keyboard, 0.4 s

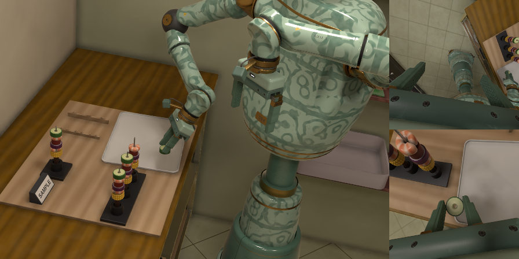R 35 1136 1651, -48 87 -13, -24 1 97, 34. L 216 694 1172, 0 100 0, -59 0 81, 110. Base. Camera 1254, 6 54 84, 99 -12 0

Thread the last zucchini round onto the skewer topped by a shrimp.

R> a44 r78 s33 e2 x5
